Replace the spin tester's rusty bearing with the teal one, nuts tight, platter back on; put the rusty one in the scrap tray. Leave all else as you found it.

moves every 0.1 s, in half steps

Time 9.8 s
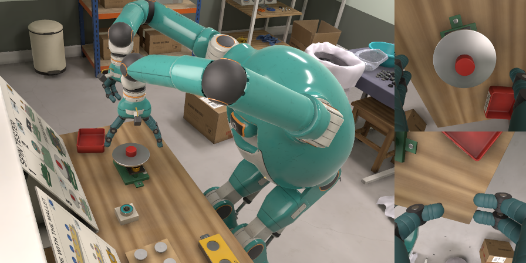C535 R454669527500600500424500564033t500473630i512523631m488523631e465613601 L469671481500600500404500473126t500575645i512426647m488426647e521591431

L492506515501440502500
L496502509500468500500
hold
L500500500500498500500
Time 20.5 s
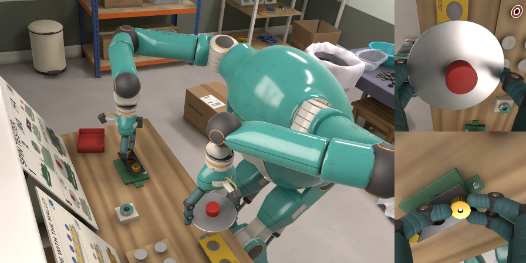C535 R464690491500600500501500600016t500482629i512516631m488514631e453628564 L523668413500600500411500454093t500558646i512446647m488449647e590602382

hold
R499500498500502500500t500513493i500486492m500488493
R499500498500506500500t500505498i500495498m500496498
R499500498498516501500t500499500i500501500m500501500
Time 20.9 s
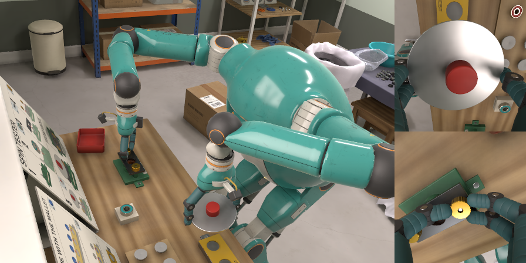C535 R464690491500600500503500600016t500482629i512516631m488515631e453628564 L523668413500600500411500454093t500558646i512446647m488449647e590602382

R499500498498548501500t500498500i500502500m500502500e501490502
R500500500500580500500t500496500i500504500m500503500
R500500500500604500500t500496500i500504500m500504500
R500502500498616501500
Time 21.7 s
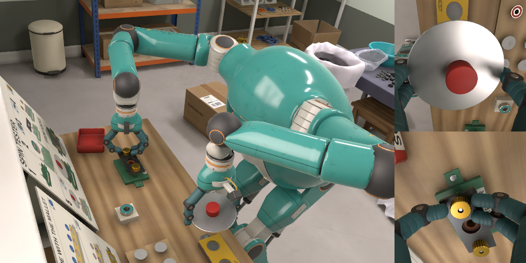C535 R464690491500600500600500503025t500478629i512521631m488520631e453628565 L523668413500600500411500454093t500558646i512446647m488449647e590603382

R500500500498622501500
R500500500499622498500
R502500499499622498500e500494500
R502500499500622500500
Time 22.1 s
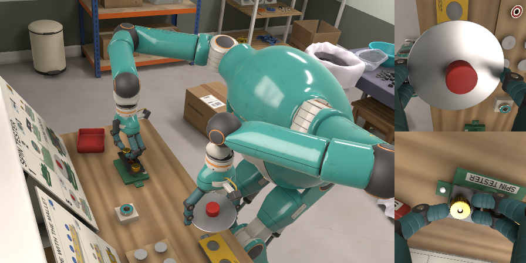C535 R464690491500600500564500424025t500478629i512521630m488520631e453627565 L523668413500600500411500454093t500558646i512446647m488449647e590603382

R500500500500622500500
R500500500498622501500
R500500500498620501500e501494502
R501500502498620501500
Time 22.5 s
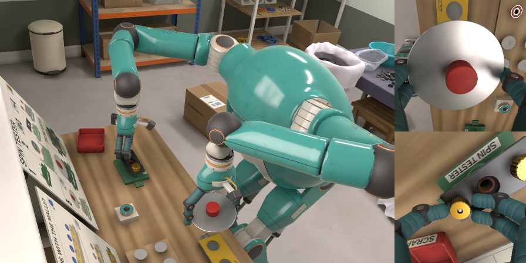C535 R464690491500600500480500402025t500478629i512521630m488520631e453626565 L523668413500600500411500454093t500558646i512446647m488449647e590602382

R500500500499620498500
R502500499499620498500e499500498
R502500499498622501500
R500500500498622501500e501492502
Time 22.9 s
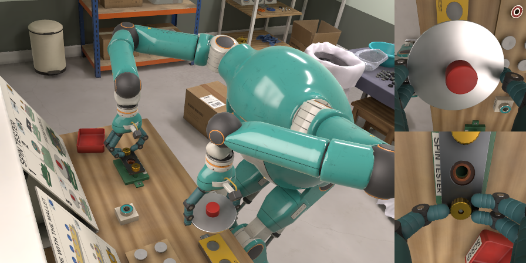C535 R464690491500600500411500454025t500478629i512521630m488520631e453626565 L523668413500600500411500454093t500558646i512446647m488449647e590603382

R500500500500620500500
R500500500500620500500
R502500499498620499500
R500500500498620499500e501496502
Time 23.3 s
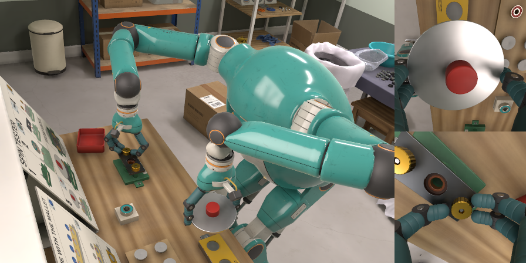C535 R464690491500600500408500540025t500478629i512521630m488520631e453625565 L523668413500600500411500454093t500558646i512446647m488449647e590603382

R500500500500622500500
R499500498500614500500
R499500498500572500500
R500500500500528500500
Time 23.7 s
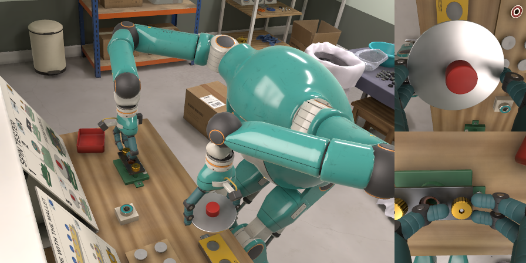C535 R464690491500600500452500587025t500478629i512521630m488520631e453625564 L523668413500600500411500454093t500558646i512446647m488449647e590603382

hold
hold
R498500501500494500500t500504500i500496500m500495499
R498500501500486500500t500505500i500495500e501492502
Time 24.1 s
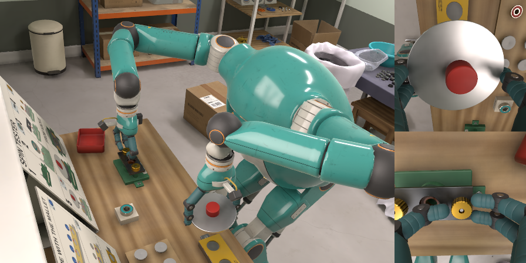C535 R464690491500600500450500587022t500480629i512519630m488519631e453625564 L523668413500600500411500454093t500558646i512446647m488449647e590603382

R501500502500454500500m500495499
R502498501500420500500t500499500i500495500m500495500
R501500502500396500500i500499500m500500501
R500500500500384500500t500502498i500498498m500498499e500500500 Li500514501m500507500
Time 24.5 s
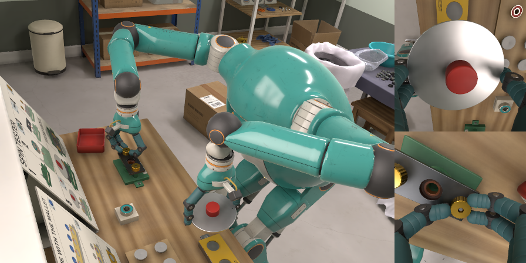C535 R464690491500600500409500542018t500480630i512516631m488515631e453625565 L523668413500600500411500454093t500558646i512446647m488449647e590602382

R500500500500380500500t500507496i500495497m500496497
R500500500501378502500t500509495i500494496m500494496
R500498500501380502500t500507496i500494497
R500498500502380499500t500508496i500493497m500492496e500498500
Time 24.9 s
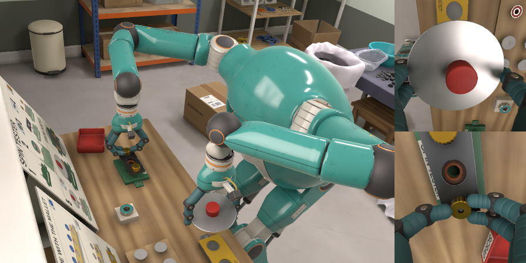C535 R464690491500600500411500455016t500482628i512516630m488515630e453626565 L523668413500600500411500454093t500558646i512446647m488449647e590603382

R500498500502378499500t500508497
R500498500502380499500
R502498499500378500500
R502498499500378500500e500500500
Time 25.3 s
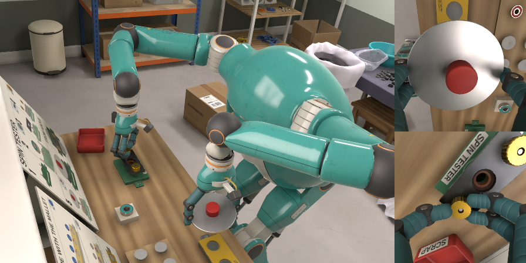C535 R464690491500600499479499402016t500482629i512515630m488515631e453627565 L523668413500600500411500454093t500558646i512446647m488449647e590603382

R500500500502380501500
R500500500502378501500
R500498500502380499500e500496500
R500500500500380500500
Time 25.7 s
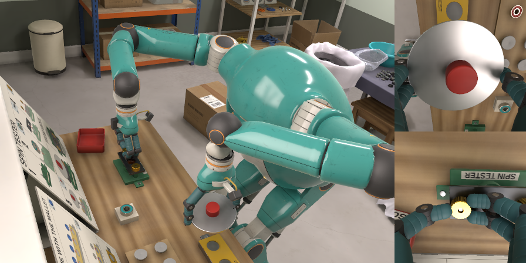C535 R464690491501600500563500422016t500482629i512515630m488515631e453626565 L523668413500600500411500454093t500558646i512446647m488449647e590603382

R502500499501378502500
R500500500501380502500
R500500500502378501500e499502498
R500500500502378501500
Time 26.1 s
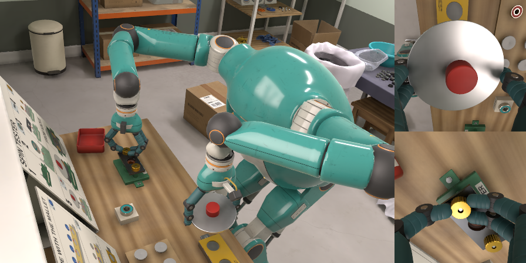C535 R464690491500600500600500500016t500482629i512515630m488515631e453627565 L523668413500600500411500454093t500558646i512446647m488449647e590603382

R500500500502378501500
R500500500500378500500e501496502
R500500500500378500500
R500500500501380502500
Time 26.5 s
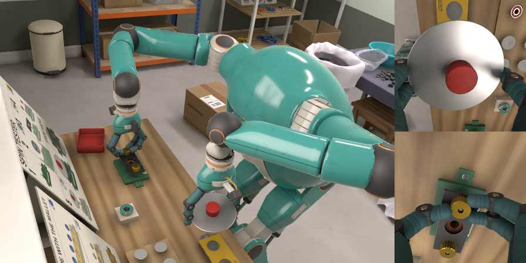C535 R464690491500600500562500579016t500482629i512515630m488515630e453627565 L523668413500600500411500454093t500558646i512446647m488449647e590602382

R500500500501378502500
R500500500500388500500
R500500500500428500500
R500500500500472500500
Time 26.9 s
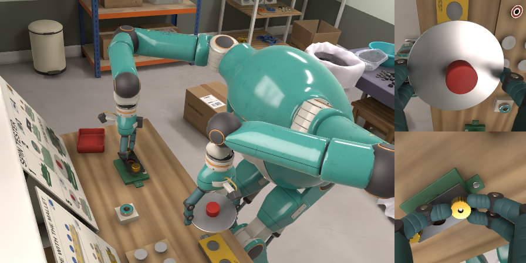C535 R464690491500600500502500600016t500482629i512515630m488515630e453629564 L523668413500600500411500454093t500558646i512446647m488449647e590602382

Re500492500
hold
hold
R500500500498504501500t500506497i500495498m500494497
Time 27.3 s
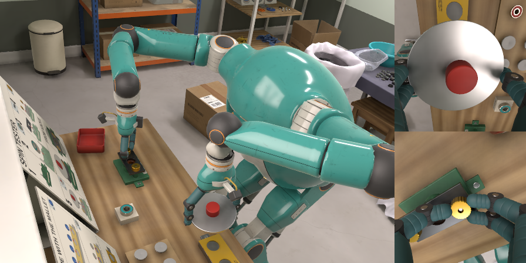C535 R464690491500600500501500600016t500482629i512515630m488515630e453628564 L523668413500600500411500454093t500558646i512446647m488449647e590603382

R500500500498514501500t500502499i500498499m500498499
R500500500500546500500t500499500i500501500m500501500
R500500500500580500500t500498500i500502500m500502500
R500500500500604500500t500496500i500504500m500504500
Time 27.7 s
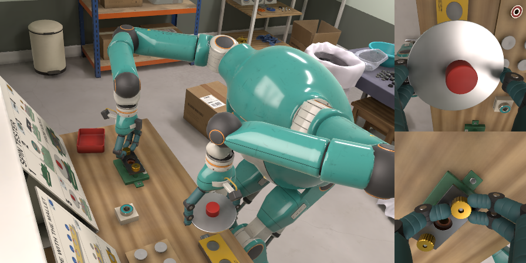C535 R464690491500600500542500591019t500481629i512517630m488516631e453628564 L523668413500600500411500454093t500558646i512446647m488449647e590603382

R500500500498616501500e501492502
R500500500498620501500
R499498502498622499500t500499500m500502500
R501500502499620498500t500501500i500501500
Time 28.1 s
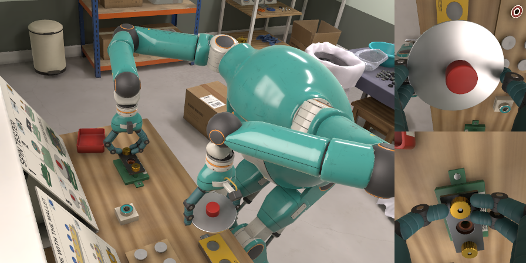C535 R464690491500600500597500524025t500478629i512519630m488520631e453627565 L523668413500600500411500454093t500558646i512446647m488449647e590602382

R500500500500622500500t500501500e499496498
R500500500500620500500
R500500500498620501500
R500500500498620501500e501494502
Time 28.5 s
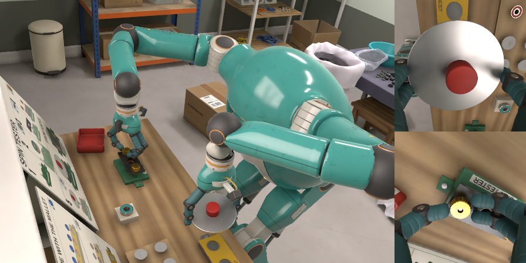C535 R464690491499600500580500440024t500479629i512520630m488520631e453627565 L523668413500600500411500454093t500558646i512446647m488449647e590603382

R501500502499620498500
R500498500499622498500
R500502500498620501500e500498500
R502500499498622501500
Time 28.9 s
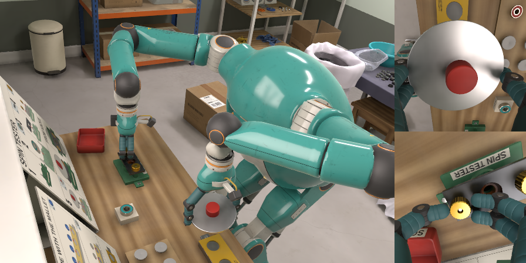C535 R464690491500600500503500400024t500479629i512520630m488520631e453626565 L523668413500600500411500454093t500558646i512446647m488449647e590603382

R502500501498620499500
R500500500499622498500e501492502
R500500500500620500500
R501498498500620500500
